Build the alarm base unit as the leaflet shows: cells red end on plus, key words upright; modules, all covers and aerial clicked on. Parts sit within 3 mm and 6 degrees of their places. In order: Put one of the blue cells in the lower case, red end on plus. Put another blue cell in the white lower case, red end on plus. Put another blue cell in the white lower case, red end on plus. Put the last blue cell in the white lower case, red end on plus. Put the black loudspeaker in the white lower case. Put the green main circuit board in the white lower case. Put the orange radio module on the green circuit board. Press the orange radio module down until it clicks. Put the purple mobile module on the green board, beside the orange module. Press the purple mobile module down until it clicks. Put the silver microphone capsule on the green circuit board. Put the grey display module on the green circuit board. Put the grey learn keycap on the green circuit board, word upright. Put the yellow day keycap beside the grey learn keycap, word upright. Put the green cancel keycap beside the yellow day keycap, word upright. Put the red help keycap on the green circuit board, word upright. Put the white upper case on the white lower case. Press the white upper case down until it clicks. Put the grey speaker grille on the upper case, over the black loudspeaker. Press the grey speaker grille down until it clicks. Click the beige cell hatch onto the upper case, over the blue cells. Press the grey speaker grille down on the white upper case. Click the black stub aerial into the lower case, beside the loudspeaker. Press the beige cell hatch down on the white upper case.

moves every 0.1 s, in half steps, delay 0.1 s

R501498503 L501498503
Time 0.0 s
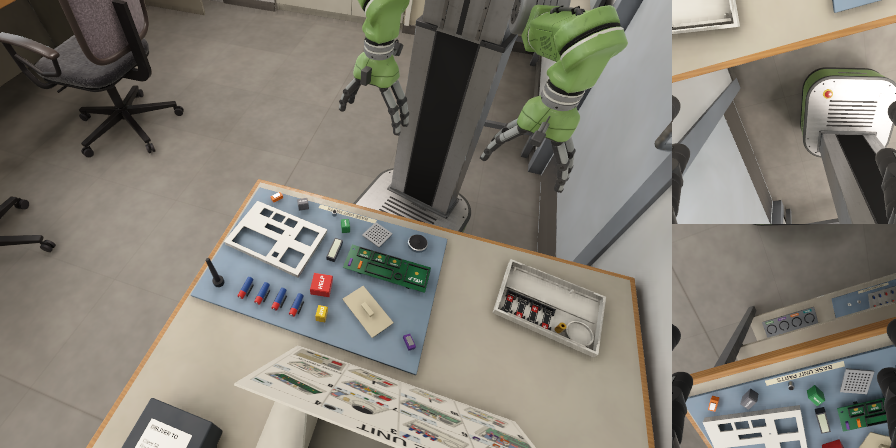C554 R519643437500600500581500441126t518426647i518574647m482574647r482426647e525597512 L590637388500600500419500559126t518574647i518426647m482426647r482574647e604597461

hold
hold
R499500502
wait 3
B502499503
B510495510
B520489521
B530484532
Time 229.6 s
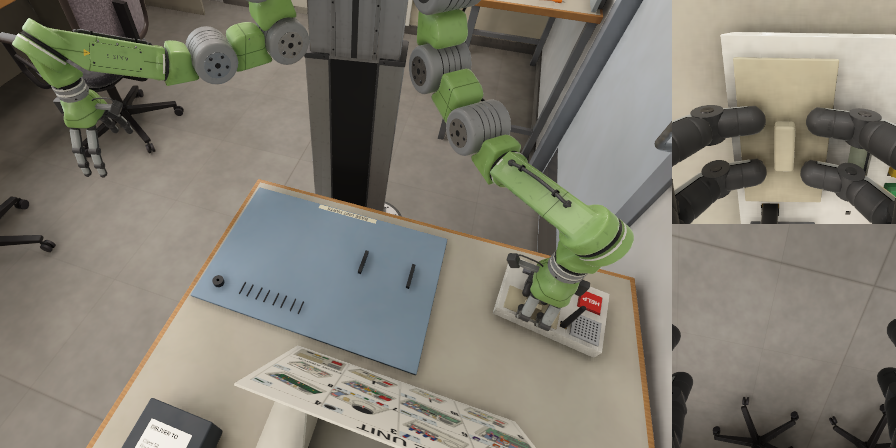C554 R363658427500600500491500400126t518426647i518574647m482574647r482426647e428619459 L596686335500600499549500587022t518520630i518482630m482482630r482519630e569630407

L501538503i500497502m500497502
Lm500497502r500502502
Lt500500503
Li500497503r500503503
Lt500500504i500496504m500496503
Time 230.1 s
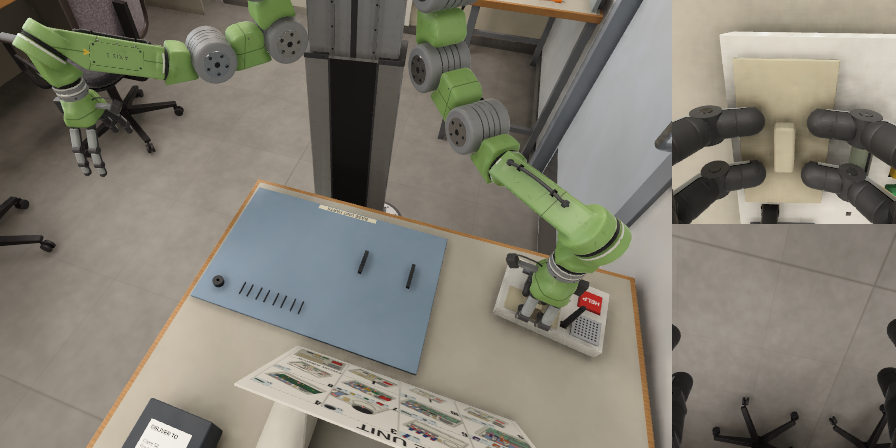C554 R363658427500600499491499400126t518426647i518574647m482574647r482426647e429619459 L596686335501600499549501587023t518520629i518481629m482481629r482519629e569630406

Lt500504504i500492504m500492503r500507504
L501530503t500512506i500485504m500485503r500515504
L501522503t500515505i500481504m500481503r500518504
L500504504t500517504i500480503m500481502r500519503
L501482507t500516504i500484503m500485502r500516503
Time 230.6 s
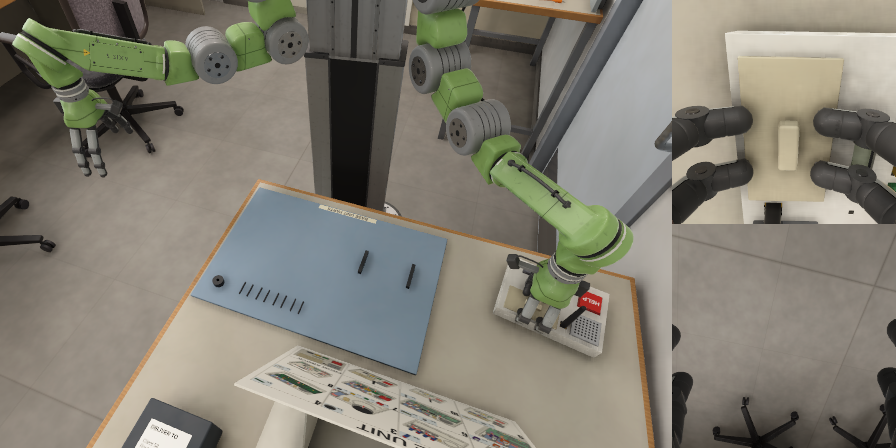C554 R363658426500600500491500400126t518426647i518574647m482574647r482426647e429619459 L596686334500600499549501587039t518526630i518472630m482470630r482528630e569629406

L502458505i500494501m500498500r500512502
L500434504t500499500i500504500m500506500r500499500
L499428506t500489498i500517497m500517497r500484496
L500432504t500493497i500507498m500506499r500492498
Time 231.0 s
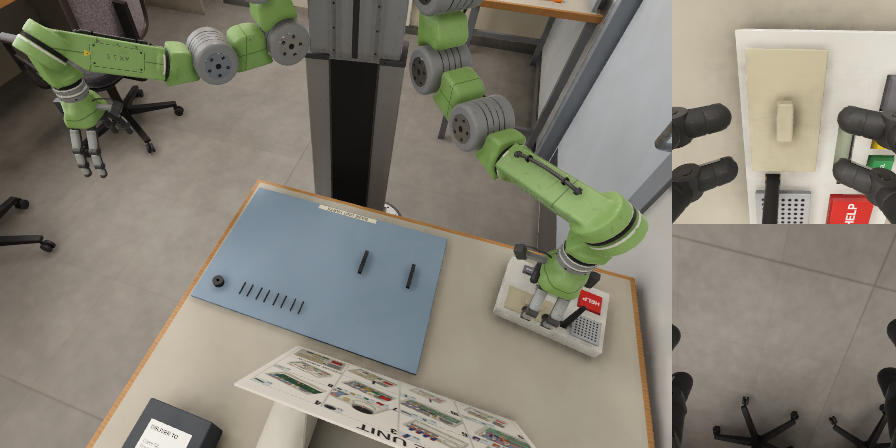C554 R363658426500600500491500400126t518426647i518574647m482574647r482426647e429619459 L596676335500600500549500587057t518536633i518464632m482465632r482538632e569626407

L499438508t500495499i500506499m500506499r500492499
L495444517t500495498i500507497m500506497r500493497
L491452535t500497500i500504500m500503500r500496500
L485462555t500504505i500495505m500494506r500505506
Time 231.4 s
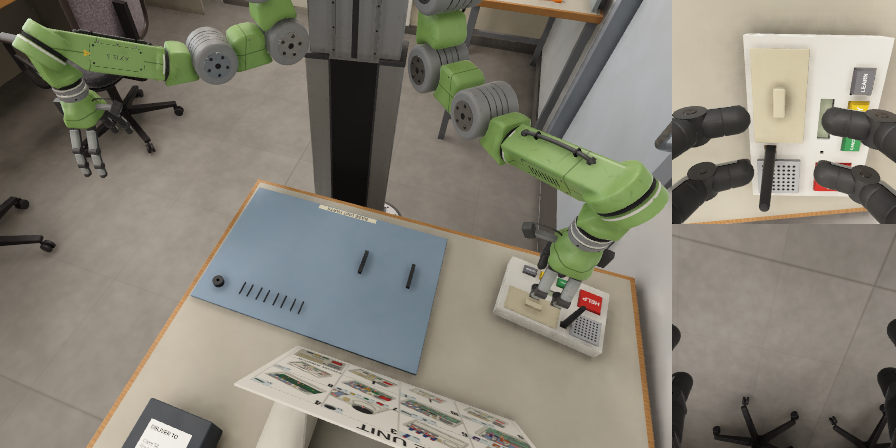C554 R363658426500600500491500400126t518426647i518574647m482574647r482426647e428619459 L595663337500600499549500587036t518527630i518475629m482475629r482525629e569619408

L480470572t500510507i500487509m500487509r500513509
L476476581t500510506i500488507m500488507r500511507e477502564
L477482577i500493504m500493504e478508560
L483488565e483510549
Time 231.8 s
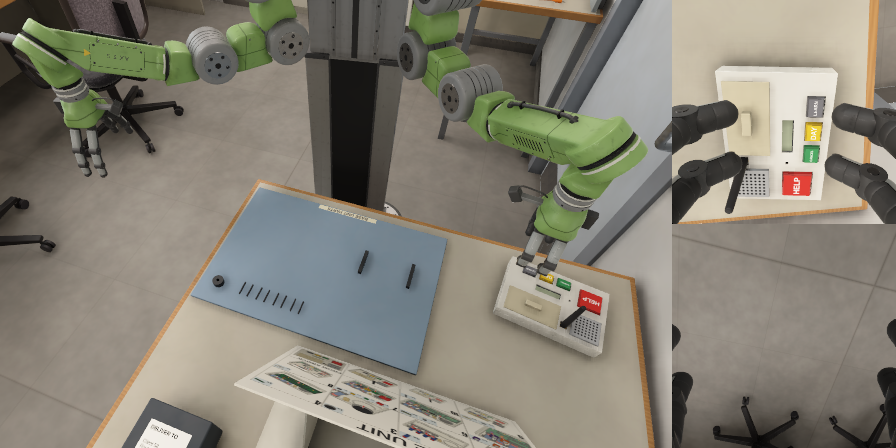C554 R363658426500600500491500400126t518426647i518574647m482574647r482426647e429619459 L591657353501600499549501587057t518537638i518464638m482464638r482536638e565618420

L488494543r500501501e488508532
L493498525e493506517
L498500514e497504507
Le499500502
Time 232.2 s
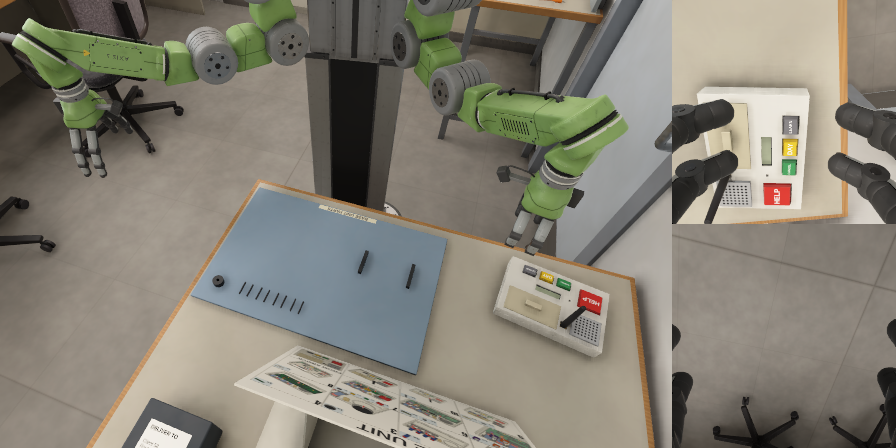C554 R363658426500600500491500400126t518426647i518574647m482574647r482426647e428619459 L588655361500600499549501587060t518538638i518462639m482462639r482538639e562620428

L501500503
hold
hold
hold
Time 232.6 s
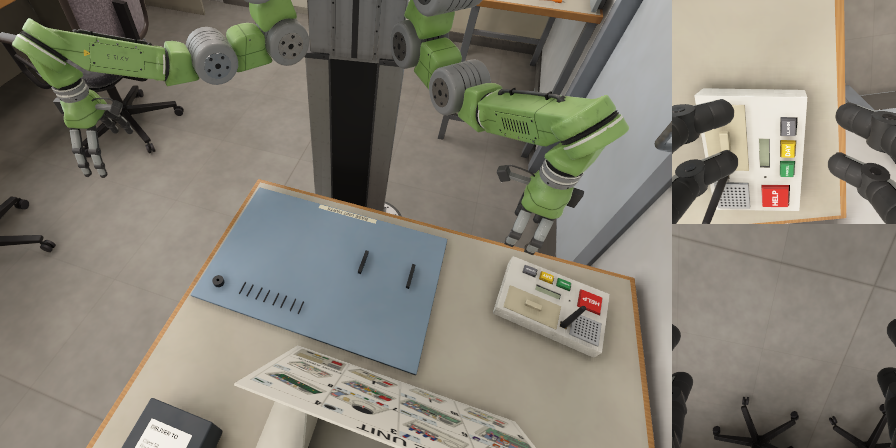C554 R363658426500600500491500400126t518426647i518574647m482574647r482426647e428619459 L588655361500600500549500587060t518538638i518462639m482462639r482538639e562620428

hold
hold
hold
hold
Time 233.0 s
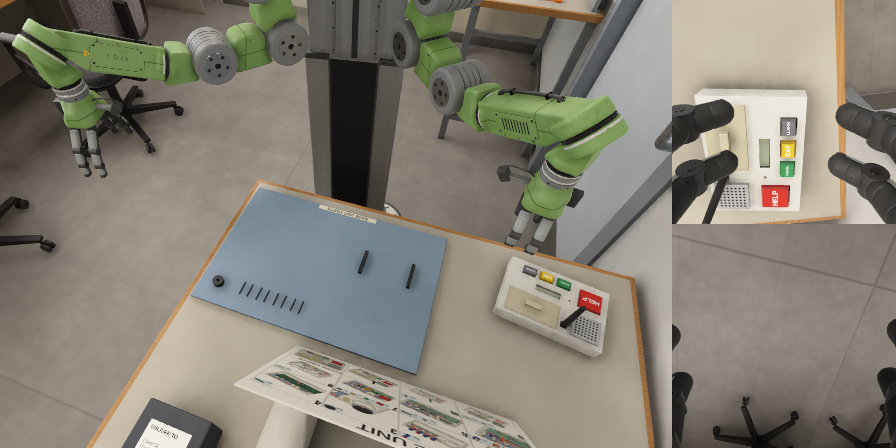C554 R363658426500600500491500400126t518426647i518574647m482574647r482426647e428619459 L588655361500600500549500587060t518538638i518462639m482462639r482538639e562620428

hold
hold
hold
hold
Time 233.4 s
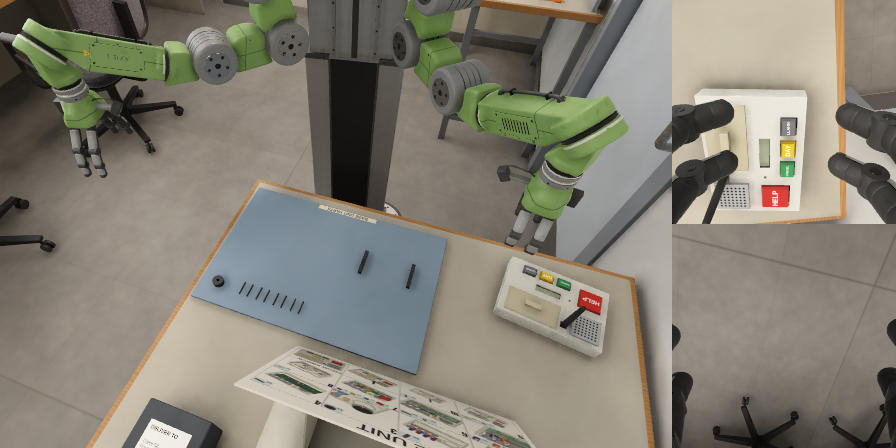C554 R363658426500600500491500400126t518426647i518574647m482574647r482426647e428619459 L588655361500600500549500587060t518538638i518462639m482462639r482538639e562620428

done
